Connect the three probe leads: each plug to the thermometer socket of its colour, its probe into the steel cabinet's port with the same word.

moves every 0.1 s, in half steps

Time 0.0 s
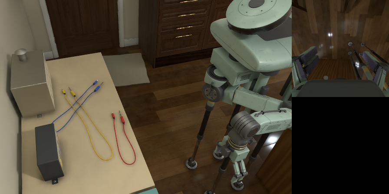C544 R585720383500600500465500594120e657691427

hold
Re499510496
Re494526486
hold
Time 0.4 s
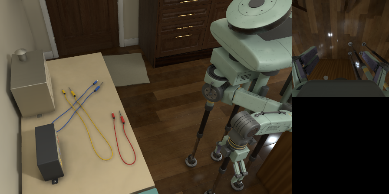C544 R585720383500600500465500594120e657694426

hold
hold
B501499500
B506494500
B514486500
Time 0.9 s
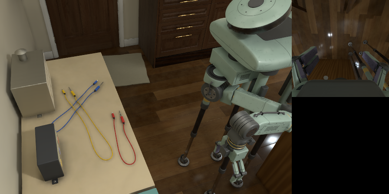C544 R584720384500600500465500594120e655694426

B522478500
B530471501
B535466501
B537464501
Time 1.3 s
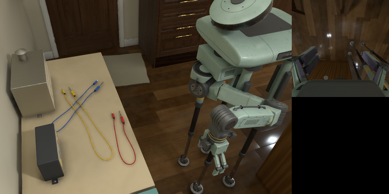C544 R567720391500600500465500594120e640694433

B539462500
B538463500
B536465500
B531469501
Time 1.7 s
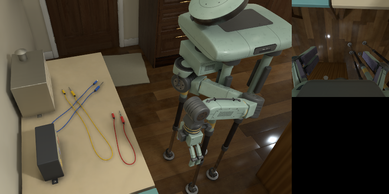C544 R546720400500600500465500594120e619694442

B526474501
B518482500
B510490500
hold
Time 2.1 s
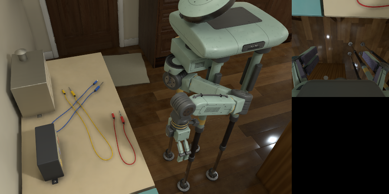C544 R537720405500600500464500593120e608694447

hold
hold
hold
hold
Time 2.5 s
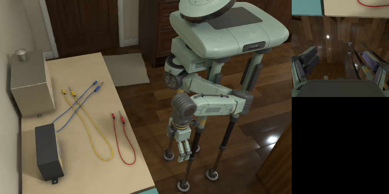C544 R538720404500600500464500593120e609694447

R487500511500502500460e499484504
R468502526500506500460e495460509
R441502546500510500460e487438511
R418504562499514502460e474448497
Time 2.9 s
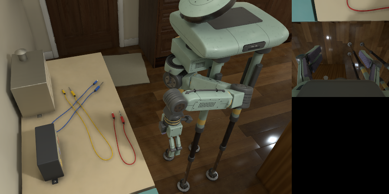C544 R528720411500600500470500595101e607687448

R405504571499520502460e460470478
R402506574501522502460e451484467
R402504576501522502460e442486463
R402504576499524504460e434486461
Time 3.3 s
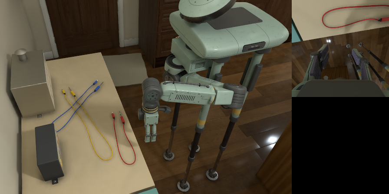C544 R507721427499600500485500599064e596681442

R401504578501526504460e424500454
R399504577501528504468
R400506576501530504500
R399504577501530502500e399486467
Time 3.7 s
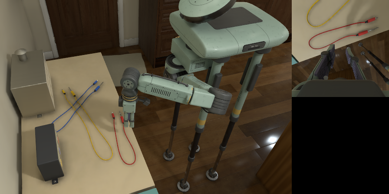C544 R486722444497600500506500600028e578680433

R402504574501528502500e396484477
R399504577501530504500e390486484
R402506576501530504500
R402504576501530504500e374522483
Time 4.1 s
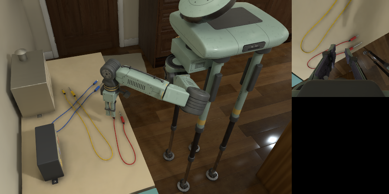C544 R465723460496600501528500596028e554677429

R400504574501530504500e372528491
R400506576503530503500e376516506
R402506576501530502500e384504521
R402504574501530504500e387502531
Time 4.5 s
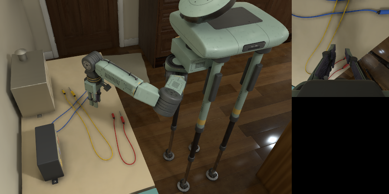C544 R443724476495600503549499587028e527680430

R400504576501530504500e387504539
R400504576501528504500e391506546
R400506576501526504500e395508554
R403506572503526503500e402510560
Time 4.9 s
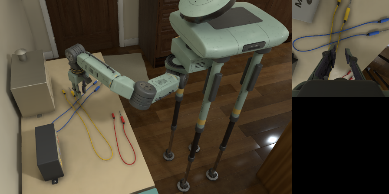C544 R424725491495600505564500577028e502681440

R400504574503526503500e406510569
R400504574501522504500e410512576
R400508574501520504500e414514584
R408514568501518504500e425516583
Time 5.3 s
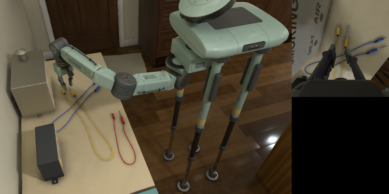C544 R400727509495600508578499563028e482684457

R427522552501516504500e444520567
R451532534499510502500e467518545
R473532515499506502500e484518518
R489524501
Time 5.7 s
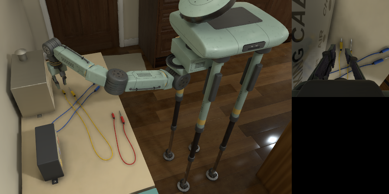C544 R391733516495600508582500557028e472688469

R497518497
R501512498
R500508500
hold
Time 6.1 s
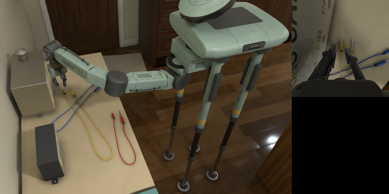C544 R391735516494600508582500557028e472690468

hold
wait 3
R502508499
R505518497
R507532496502502501500
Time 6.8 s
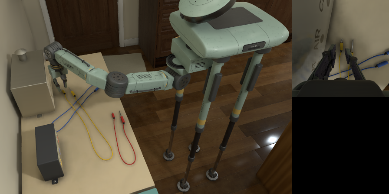C544 R392738516494599508582500557028e473690467

R509540496
R507540496500502500500
R504534499e502510492
R502526499
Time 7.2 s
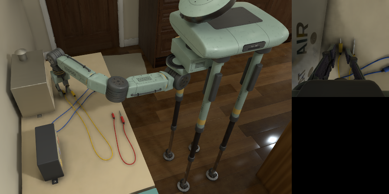C544 R393746515494599509583500556028e473694464

R500516500
R500508500
hold
hold
R500504500500500500472
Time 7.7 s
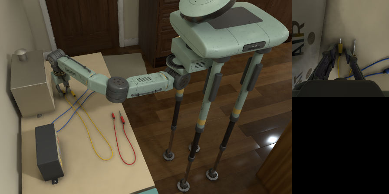C544 R393747515494599508583500556028e474695463

hold
hold
hold
R500502500502500499500
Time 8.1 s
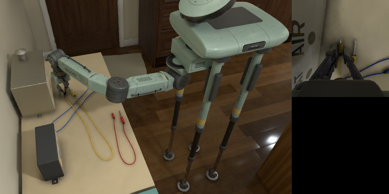C544 R393747515494599508583501556015e474695463

R500502500
hold
hold
R502484501
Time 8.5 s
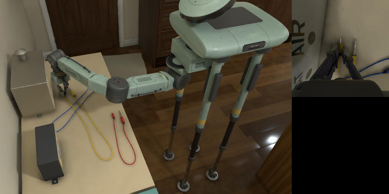C544 R393747515494599509583500556011e474695463

R503460497500498500500
R506426485500490500500e510460501
R513406470500480500500e520448495
R526414443500474500500e535456472
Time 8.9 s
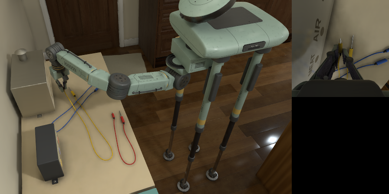C544 R395733512493599508578500562011e476688462

R538440415501472498500e552466450
R548470395501468498500e565478433
R552492388501466498500e572490429
R553500386501464498500e575494434
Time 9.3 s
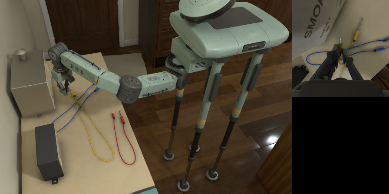C544 R404725491491599507562500579011e490683449

R553502386501462498500e575496440
R553502386498460499500e575498446
R553502386498460499500e578496453
R550502389501462498500e573496462
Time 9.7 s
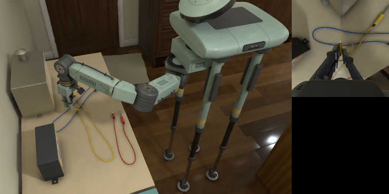C544 R416726466490599504537500593011e507682437

R553502386501460498500e572496466
R554502384500460500500e571498470
R553502386498460499500e567500475
R552502388499462498500e559500481
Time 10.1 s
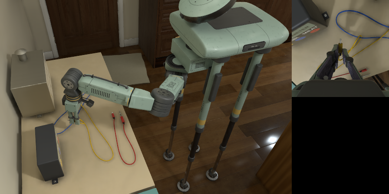C544 R427726442489599501508500600011e522682431

R553502386499464498500e556500485
R552502388500466500500e551502487
R551506386500466500500e547506488
R535522398498472499500e530516490
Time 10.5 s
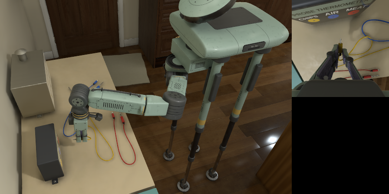C544 R439727417490599499481499598011e533683428

R519542412498476499500e509522490
R487546442498482499500e482522497
R463538469498488499500e460516503
R458520488498494499500
